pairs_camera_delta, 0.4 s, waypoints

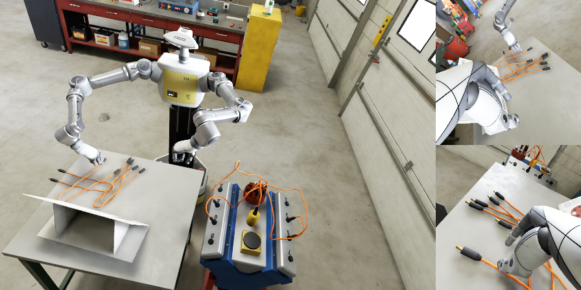R -690 96 1456, -10 61 78, 94 31 -13, 15, tips 15 29 134, 17 73 136, 7 47 80, -11 44 71. L -162 72 1172, -11 72 69, 99 17 -2, 15, tips 15 -28 134, 16 -73 135, 7 -47 80, -11 -44 71. Base. Camera 1200, 14 -73 -66

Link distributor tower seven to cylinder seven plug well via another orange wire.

R: position x=+1 y=-10 z=+62 rotation rx=+0.1 ry=-0.5 rz=-0.4 grip=+1 thumb thumb_x=+0 thumb_y=-1 thumb_z=+0 index index_x=+0 index_y=+0 index_z=-1 middle middle_x=+0 middle_y=+0 middle_z=+0 ring ring_x=+0 ring_y=+0 ring_z=+0 | L: position x=+0 y=-1 z=+0 rotation rx=-0.1 ry=+0.0 rz=+0.0 grip=+1 thumb thumb_x=+0 thumb_y=+1 thumb_z=+0 index index_x=+0 index_y=+0 index_z=+0 middle middle_x=+0 middle_y=+0 middle_z=+0 ring ring_x=+0 ring_y=+0 ring_z=-1 | base forward=+0 left=+0 turn_left=+0.0
